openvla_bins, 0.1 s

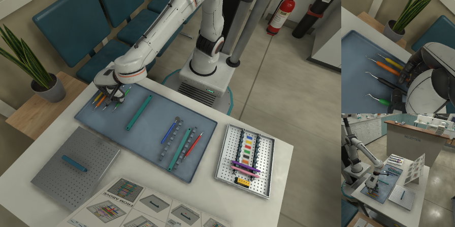R -255 -69 788, -4 47 88, -85 -48 22, 2, tips 25 50 155, 25 85 156, 9 61 105, -14 58 93, -30 56 84. Base. Camera 682, 4 -47 -88

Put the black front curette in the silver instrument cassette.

128 128 128 128 128 128 4 128 128 128 128 128 128 128 128 128 128 128 128 128 128 128 128 128 128
